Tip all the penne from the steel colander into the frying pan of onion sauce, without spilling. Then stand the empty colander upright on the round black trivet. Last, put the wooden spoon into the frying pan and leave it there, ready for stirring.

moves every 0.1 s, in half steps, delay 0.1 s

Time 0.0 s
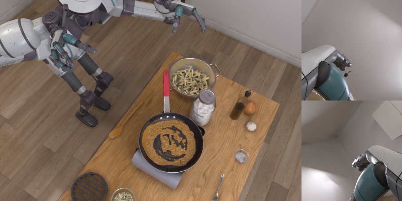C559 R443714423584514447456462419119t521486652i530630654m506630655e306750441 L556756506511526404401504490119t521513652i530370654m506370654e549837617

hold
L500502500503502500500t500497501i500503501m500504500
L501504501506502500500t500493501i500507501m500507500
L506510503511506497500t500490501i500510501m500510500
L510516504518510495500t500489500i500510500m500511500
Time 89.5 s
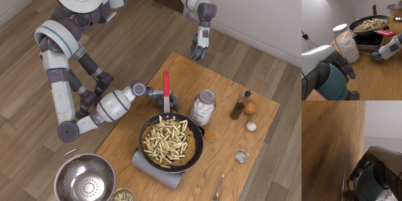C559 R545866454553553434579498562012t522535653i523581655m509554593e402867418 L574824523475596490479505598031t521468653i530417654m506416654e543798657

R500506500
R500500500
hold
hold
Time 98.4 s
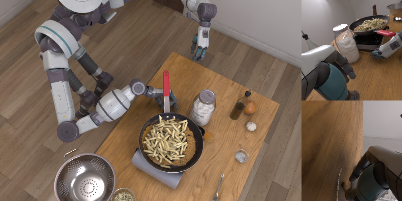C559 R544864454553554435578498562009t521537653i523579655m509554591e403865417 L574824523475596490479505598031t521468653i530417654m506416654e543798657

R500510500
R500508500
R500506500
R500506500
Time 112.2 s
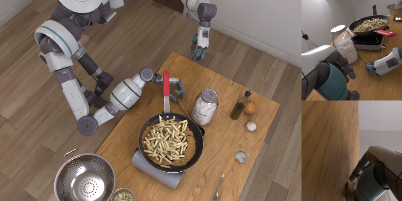C559 R556866475549554431584491553010t522536653i523579655m509555593e424878435 L574824523475596490479505598031t521468653i530417654m506416654e543798657

R493502490i501495500
R493500493i500496500
Ri500496500
Ri500495500
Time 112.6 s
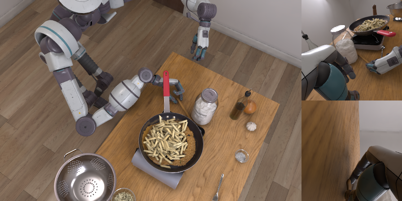C559 R554866473549554431584491553008t521535653i524574655m509555593e422878434 L574824523475596490479505598031t521468653i530417654m506416654e543798657

hold
Ri500495500
Ri500495500
Rt500500501i500497500
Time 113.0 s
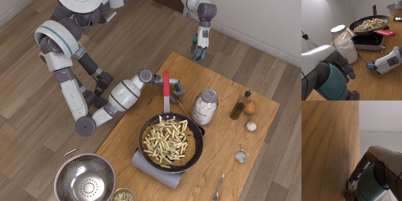C559 R554866473549554431584491553006t521535653i524569655m509555593e422878433 L574824523475596490479505598031t521468653i530417654m506416654e543798657

Rt501505500i501496499m500500498
Rt501507499i501495498m500499496
Rt501506499i501497499
Ri500497499m500500496
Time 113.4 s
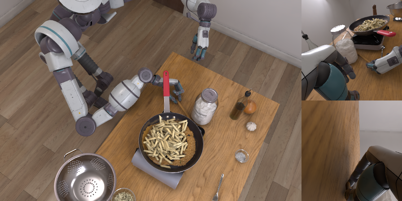C559 R554866473549554431584491553002t521537653i525566655m509554590e422878433 L574824523475596490479505598031t521468653i530417654m506416654e543798657

Rm500500496
Rt500503499i500496499
Rm500500498
R501502499
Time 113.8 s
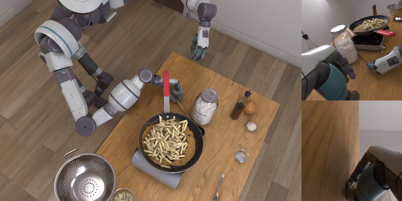C559 R554866473549554431584491553002t521538653i525566655m509554586e422878433 L574824523475596490479505598031t521468653i530417654m506416654e543798657

R500502500
hold
R497502503
R496504504
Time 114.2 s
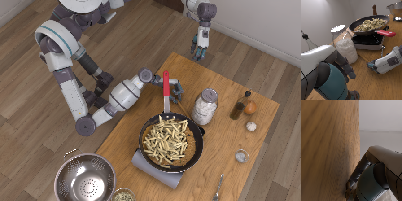C559 R554866473549554431584491553002t521538653i525566655m509554585e422879433 L574824523475596490479505598031t521468653i530417654m506416654e543798657

R492502506
R490502507
R489502509t502504500i501495499
R489502509t502503500i501496499
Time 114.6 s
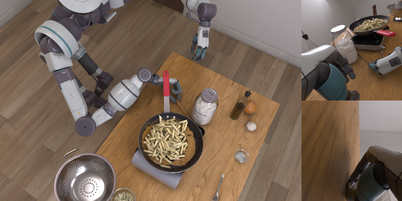C559 R552866474549554431584491553002t520538653i525566655m509554585e421879434 L574824523475596490479505598031t521468653i530417654m506416654e543798657

R489504509t502504499i501495498
R488504510t502504499m500500499
R488504510t502506499m500500498
R486504512t502508499m500501497
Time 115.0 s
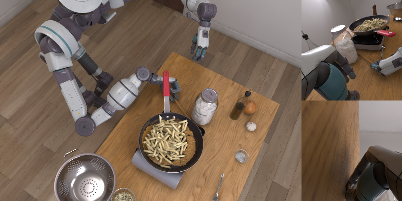C559 R550866476549554431584491553002t520536653i525563655m509554585e420880434 L574824523475596490479505598031t521468653i530417654m506416654e543798657

R486504512500500500500t503508499m500501497
R485502513
R485502516
R485504516
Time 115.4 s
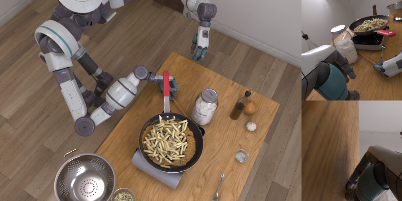C559 R547866478549553431584491553002t520537654i525563655m509555582e419881434 L574824523475596490479505598031t521468653i530417654m506416654e543798657

R485502516
R484502517
R484504520
R484504520
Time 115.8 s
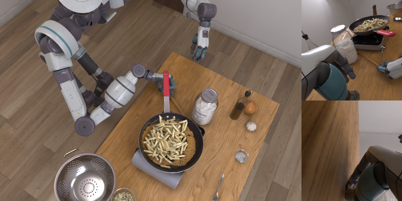C559 R544866482549553431584491553002t521537654i525563655m509555582e419882435 L574824523475596490479505598031t521468653i530417654m506416654e543798657

R482502525
R482502527
R481502529
R480502530
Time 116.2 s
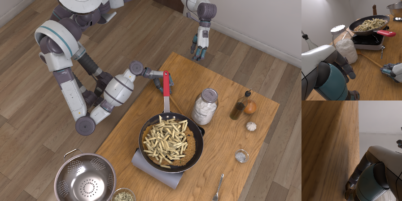C559 R540866486549553431584491553002t520537654i525563655m509555582e419884437 L574824523475596490479505598031t521468653i530417654m506416654e543798657

R481502532
R484502532
R485502533
R488502536500502500500
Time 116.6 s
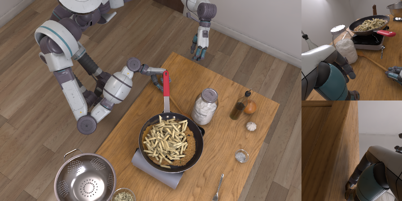C559 R536866493549553431584491553002t521537654i525563655m509555582e421887441 L574824523475596490479505598031t521468653i530417654m506416654e543798657

R490502537
R493502537500502500500
R494502538501502501500
R495502537
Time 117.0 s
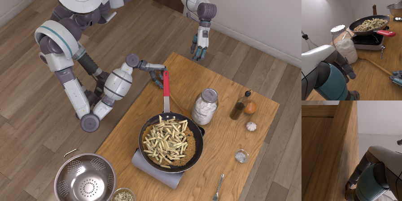C559 R534866500548553430585491552002t520536654i525563655m509555582e423889445 L574824523475596490479505598031t521468653i530417654m506416654e543798657

R495502534500502500500t504508498i500499499m500500499
R495502528
R498502523500502500500
R499502516
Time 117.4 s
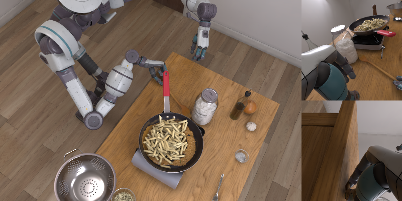C559 R533866506547553430586491550002t521536654i525563654m509555581e428891451 L574824523475596490479505598031t521468653i530417654m506416654e543798657

R500502508
hold
R500502503
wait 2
Lt500502501i500497501m500501500
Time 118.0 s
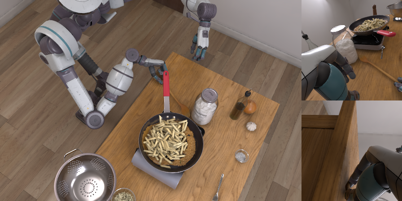C559 R533866507547553429586491550002t521536654i525563655m509555581e429891452 L574824523475596490479505598031t521468653i530417654m506416654e543798657

Lt499511502i498486503m500509495
Lt499527502i495471502m501523473
Lt501534500i494462498m502525455
Lt501533497i494472496m502515452
Lt501522497i496484496m501506468
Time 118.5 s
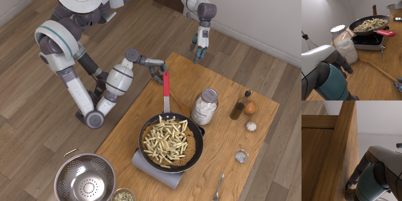C559 R533866507547553429586491550002t521536654i525563655m509555581e429891452 L574824523475596490479505598058t521492655i526387657m507440626e543798657

Li498494498m501501486
Lt500504499m500502494
hold
R500500500
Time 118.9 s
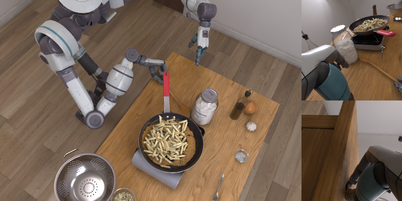C559 R533866507547553429586491550002t521536654i525563655m509555581e429891452 L574824523475596490479505598085t522513652i522371653m509445595e543798657

hold
hold
hold
R500500500
hold
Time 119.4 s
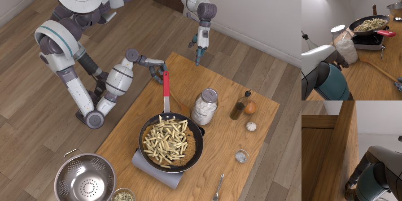C559 R533866507547554430586491550002t521536654i525563655m509555581e429891451 L574824523475596490479505598085t522514652i522371653m508446593e543798657

hold
hold
Rt502506499 Lt500498501i500502501
Rt501502500i500500501 Lt500495502i500505502
Rt500499500 Lt500492501i500508501
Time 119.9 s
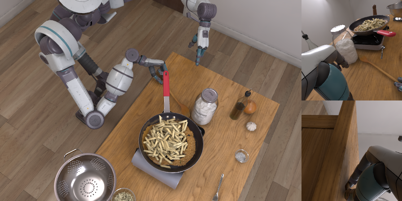C559 R533866507547554430586491550002t521536654i525563654m509555581e429891451 L574824523475596490479505598084t522513652i522371653m508446593e543798657

Ri500501500 Lt500490501i500510501
Rt500499500 Lt500488501i500509500
Rt501499500i500501501 Li500507499
Rt500496500i499503501 Li500507499
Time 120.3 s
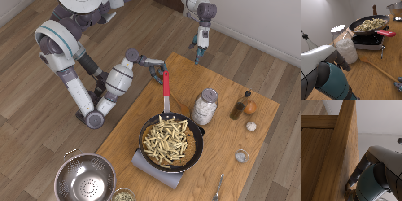C559 R533866507547554430586491550005t521535654i525565655m509555581e429891451 L574824523475596490479505598067t522502655i522384656m508446593e543798657

Rt501493499i499508500m500499504 Lt499498498i499508500
Rt500492499i498513500m500500507 Lt500495499i500510496
Rt500492500i498517500m500500508 Lt500492499i501510490
Rt500490500i498515499m500500503 Lt500492498i502510485
